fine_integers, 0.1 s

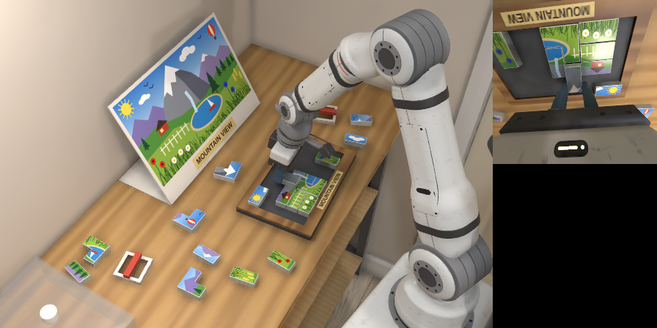R 505 -84 49, 13 3 -99, -24 97 0, 27. Base. Camera -88 724 1136, 45 -52 -73, -75 -66 0
50530,-8361,4938,-3577,29819,271,2655,0,0,0

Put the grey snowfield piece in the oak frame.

50380,-8346,4290,-3576,29828,276,2155,19,0,-1
